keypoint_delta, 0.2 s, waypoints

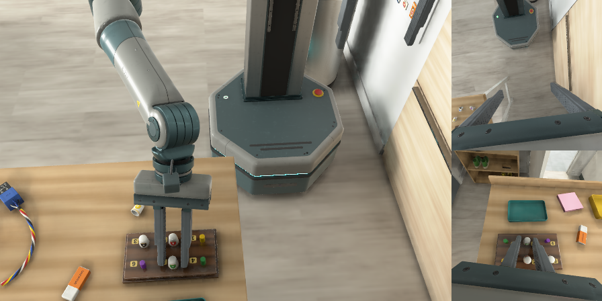R -97 762 325, -4 85 -52, -100 0 9, 31. L 294 548 689, 0 100 0, 100 0 7, 128. Camera 797, 0 80 60, 100 0 0

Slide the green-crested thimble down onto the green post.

R500501500470499502531499497 L500500500500500500500500500
